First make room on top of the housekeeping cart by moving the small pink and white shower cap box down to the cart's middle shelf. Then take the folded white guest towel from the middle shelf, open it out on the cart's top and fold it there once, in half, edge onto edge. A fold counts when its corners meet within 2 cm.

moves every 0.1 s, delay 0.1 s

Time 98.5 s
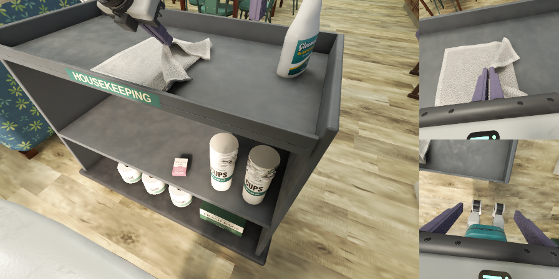C546 R528515299500600500590500457128e559467233 L469555397531571563590500456005e392519305

L462506518
L464505518
L466504517
L466505516
L469506515
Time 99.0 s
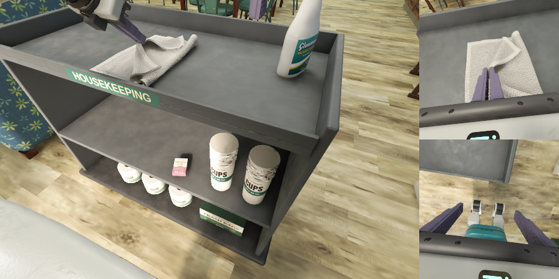C546 R528515299500600500590500457128e559467233 L448558407531571563590500456005e387524302

L472508514
L478510511
L484511508
L491507504
hold
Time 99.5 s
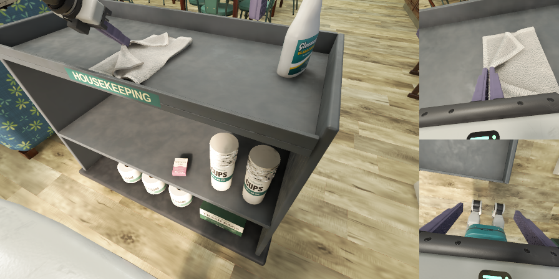C546 R528515299500600500590500457128e559467233 L434562414531571564590500456005e386526301

hold
hold
hold
L504500498500500500513
L507500497500500500530
L508500496
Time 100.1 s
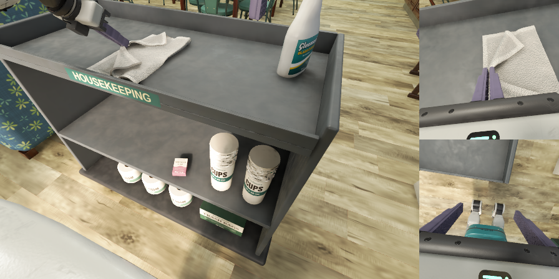C546 R528515299500600500590500457128e559467233 L434563413531571564590500457005e386526301

L507499497
L504490498
L502480498
L502475494e500492498
L504475489500500500512e498492496
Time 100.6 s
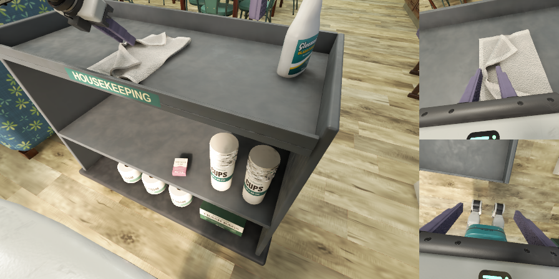C546 R528515299500600500590500457128e559467233 L437559412531571564590500457035e386525301

L507477478
L510479468500500500513
L511480464
L511483465
L509487472
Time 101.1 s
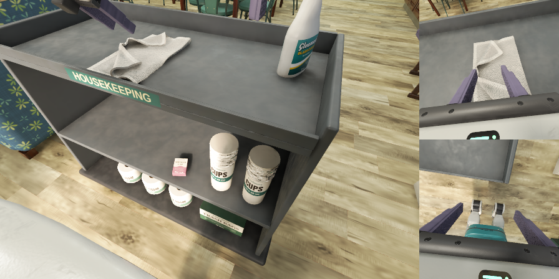C546 R528515299500600500590500457128e559467233 L441546399531570564590500457060e382525296

L506491481
L504495491
L501500497
hold
hold
L506506511500499500500
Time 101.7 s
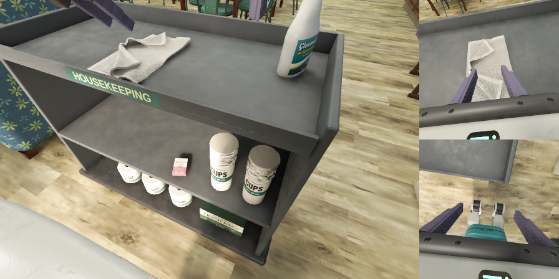C546 R528515299500600500590500457128e559467233 L444542390531571564590500457060e380526294

L512512523500498500493
L516517530
L517518532500498500500
L518518534500497500500e522487520
L518518534501497500489e524489521
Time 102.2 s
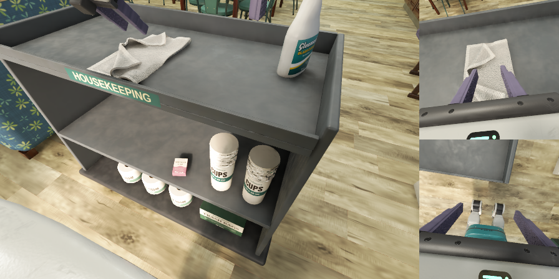C546 R528515299500600500590500457128e559467233 L450549402529571564591500459053e387522301

L518517534501497500500e526492521
L517518533501497500500
L514517527501498500500
L510515519
L505513511501499500500
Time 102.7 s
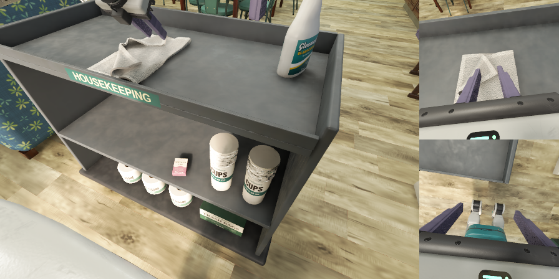C546 R528515299500600500590500457128e559467233 L459559419526571566593500464042e401518312

L502512505500499500487
L497508502
L494503502500500500490
L493500502501500500490
L493500503500500500490
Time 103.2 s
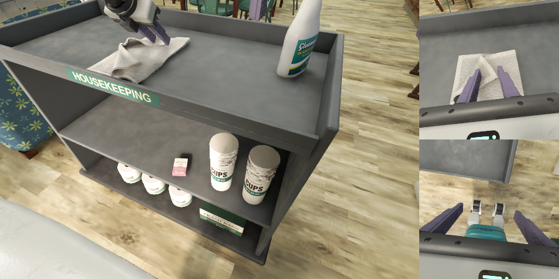C546 R528515299500600500590500457128e559467233 L460564423525571566593500464042e403520314

L493500503500500500490
L494500502500500500490
L497500501500500500490
L499500500500500500490
L500500500500500500490
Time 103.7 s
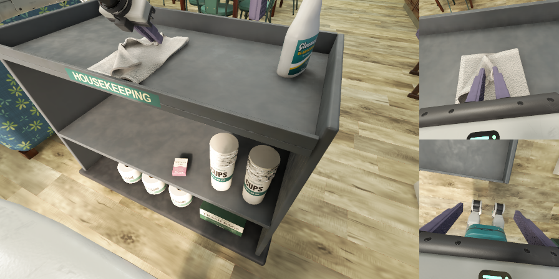C546 R528515299500600500590500457128e559467233 L457564424525571566593500464019e402520314

hold
L500500500500500500495
hold
hold
hold
L500498501
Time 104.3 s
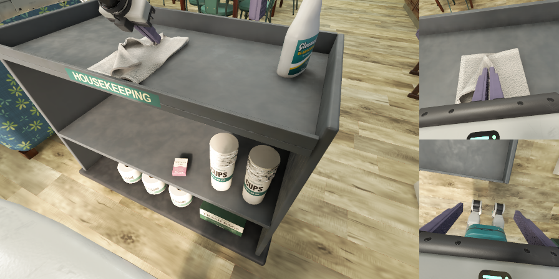C546 R528515299500600500590500457128e559467233 L457564424525571566593500465004e402520314

L498489504
L495479508
L490476517
L486481526
L487501526
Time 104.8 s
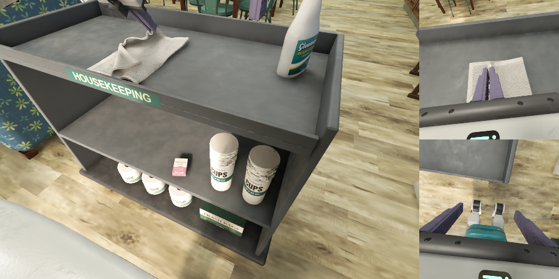C546 R528515299500600500590500457128e559467233 L453555429525571566593500464004e406519316

L489519522
L492525515
L496520508
L499510503
hold
